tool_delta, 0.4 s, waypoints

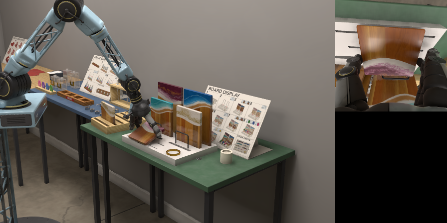R -108 728 2084, 27 94 23, -65 0 76, 144, tips 0 -88 176, 30 102 174, 0 79 177, -30 104 173. Base. Camera 812, 0 29 96, 100 0 0

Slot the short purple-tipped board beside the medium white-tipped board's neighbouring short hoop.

R501499487500479500485t500525507i500506496m500459503r500500500 B500500500
